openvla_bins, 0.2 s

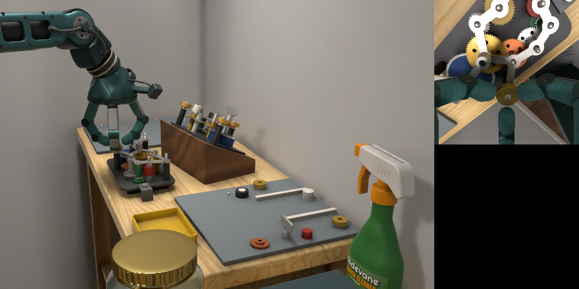R -199 5 952, 0 95 32, -77 20 -60, 25, tips 0 -21 136, 18 10 136, -18 10 137. Base. Camera 379, 1 -95 -32

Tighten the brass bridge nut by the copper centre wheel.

128 129 128 128 128 128 42 128 130 128 127 128 128 130 127 128 128 128 128
